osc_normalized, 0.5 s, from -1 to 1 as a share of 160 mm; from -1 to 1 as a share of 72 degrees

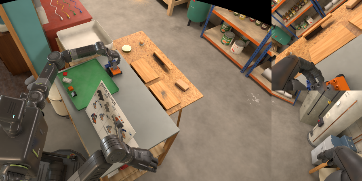R 604 -171 446, 0 0 -100, 100 0 0, 96, tips 15 -12 123, 21 106 124, 4 106 125, -13 107 122, -28 104 102. L 467 691 111, 0 -1 -100, -84 -54 1, 24, tips 10 -26 124, 27 -64 125, 6 -68 125, -10 -43 55, -22 -42 51. Base. Camera 531 -422 1298, 6 58 -81, 100 -3 6

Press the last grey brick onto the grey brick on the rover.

[0.000, 0.000, 0.000, 0.000, 0.000, 0.000, -1.00, 0.000, 0.000, 0.000, 0.000, 0.000, 0.000, 0.000, 0.000, 0.000, 0.000, 0.000, 0.000, 0.000, 0.000, 0.000, -0.001, -0.001, 0.023, 0.000, 0.000, 0.000, 0.79, 0.008, -0.003, -0.003, 0.000, 0.000, 0.000, 0.000, 0.000, 0.000, 0.000, 0.000, 0.000, 0.000, 0.000, 0.000, 0.000, 0.000, 0.000]
